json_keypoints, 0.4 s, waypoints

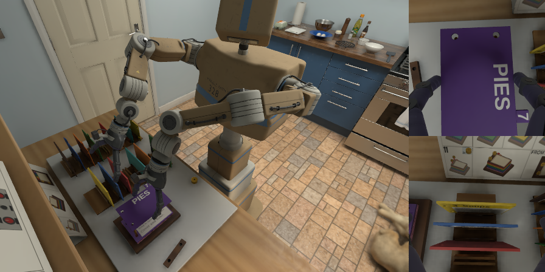R 618 -129 166, 61 -1 -79, -1 -100 0, 126, tips 0 -92 135, 0 91 135. L 587 83 129, 47 -1 -88, 0 -100 1, 98, tips 0 58 146, 0 -56 147. Base. Camera 743 478 786, -55 -50 -67, -70 72 4
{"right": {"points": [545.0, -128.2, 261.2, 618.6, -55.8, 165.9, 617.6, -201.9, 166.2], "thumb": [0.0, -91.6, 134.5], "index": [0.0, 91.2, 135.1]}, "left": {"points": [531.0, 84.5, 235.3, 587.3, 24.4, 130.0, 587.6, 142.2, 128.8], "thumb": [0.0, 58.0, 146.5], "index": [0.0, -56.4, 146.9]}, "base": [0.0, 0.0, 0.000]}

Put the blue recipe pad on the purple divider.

{"right": {"points": [544.7, -128.6, 249.0, 618.4, -55.8, 154.1, 617.7, -201.9, 154.0], "thumb": [0.0, -90.7, 135.2], "index": [0.0, 91.2, 135.0]}, "left": {"points": [530.2, 85.2, 230.9, 587.6, 31.5, 126.4, 587.3, 135.1, 124.4], "thumb": [0.0, 52.6, 147.1], "index": [0.0, -47.6, 147.8]}, "base": [0.1, 0.4, 0.000]}
